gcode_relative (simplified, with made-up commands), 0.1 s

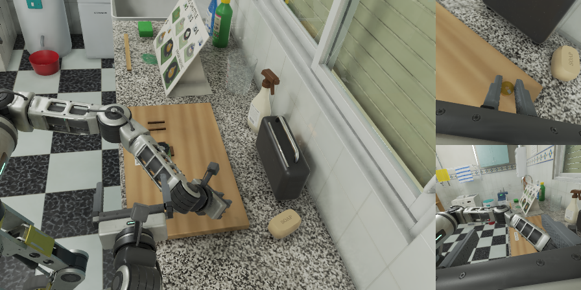R 417 -107 1227, -11 99 -7, 99 11 8, 110. L 645 53 963, 58 46 -67, 62 -78 0, 23. Base. Camera 481 -556 1798, 14 70 -70, 99 -8 11

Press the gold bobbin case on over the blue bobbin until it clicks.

T2 G91 G1 X-3.8 Y3.7 Z3.0 A-0.2 B0.1 C-4.3 S0.4
